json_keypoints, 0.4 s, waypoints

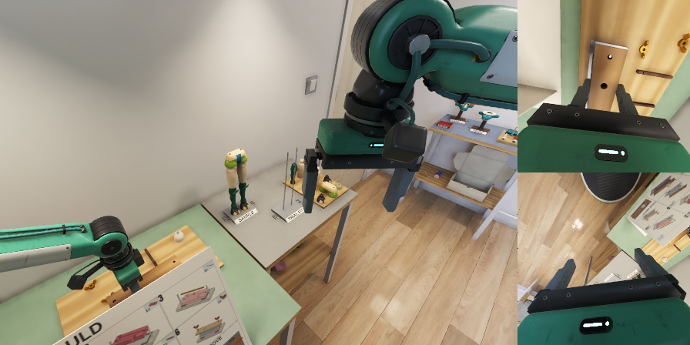R 401 -139 1247, 0 0 -100, 0 100 0, 110. L 516 333 844, 0 0 -100, 74 67 0, 47. Base. Camera 144 -1 1480, 82 -2 -57, -3 -100 0
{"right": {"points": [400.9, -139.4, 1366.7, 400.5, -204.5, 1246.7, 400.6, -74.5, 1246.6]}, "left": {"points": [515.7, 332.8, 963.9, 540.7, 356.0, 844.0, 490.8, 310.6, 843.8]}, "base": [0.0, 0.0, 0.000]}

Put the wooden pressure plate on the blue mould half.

{"right": {"points": [400.6, -139.5, 1366.7, 400.4, -204.6, 1246.8, 400.5, -74.6, 1246.7]}, "left": {"points": [516.2, 333.7, 957.9, 537.2, 353.2, 838.0, 495.3, 314.9, 837.9]}}
